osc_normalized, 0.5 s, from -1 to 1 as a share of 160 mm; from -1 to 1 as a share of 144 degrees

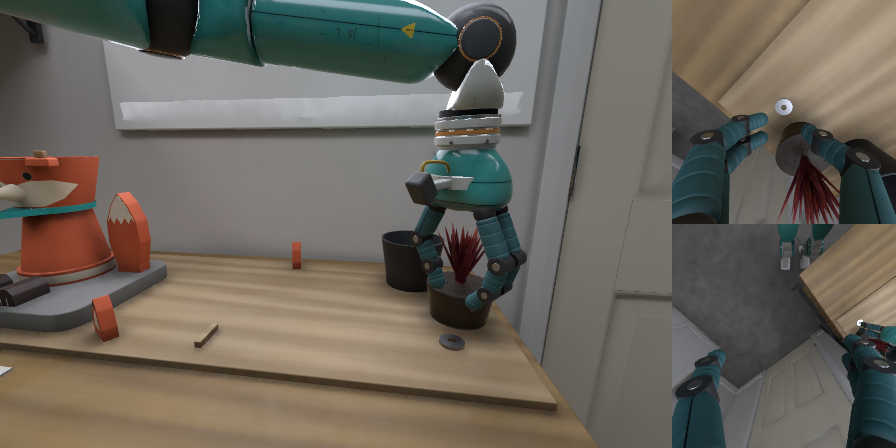R 418 -135 407, 0 0 -100, 0 100 0, 126, tips 0 -75 146, 12 74 147, -12 74 147. L 496 206 82, 6 -1 -100, 14 99 0, 36, tips 0 27 146, 12 -26 147, -12 -25 147. Base. Head 46 13. Camera 173 67 225, 68 70 -22, 72 -70 0

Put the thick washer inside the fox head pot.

[0.000, 0.000, 0.000, 0.000, 0.000, 0.000, -1.00, 0.000, 0.000, 0.000, 0.000, 0.000, 0.000, 0.000, 0.000, 0.000, -0.014, -0.002, -0.246, 0.003, -0.002, 0.000, 0.44, 0.000, -0.010, -0.001, 0.000, 0.010, 0.000, 0.000, 0.007, 0.000, 0.000, 0.000, 0.000, 0.000, 0.000]
